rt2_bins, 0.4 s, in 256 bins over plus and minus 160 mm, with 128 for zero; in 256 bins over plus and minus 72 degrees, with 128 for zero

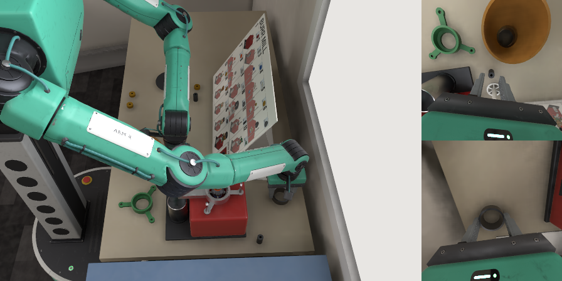R 709 -166 762, 0 -1 -100, -100 -2 0, 56. L 363 -74 813, -11 2 -99, 30 95 -1, 34. Base. Camera 457 -802 1887, 2 61 -79, 100 -3 0

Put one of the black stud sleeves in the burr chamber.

0 128 127 140 128 128 128 148 128 128 128 128 128 128 177 128 128 128
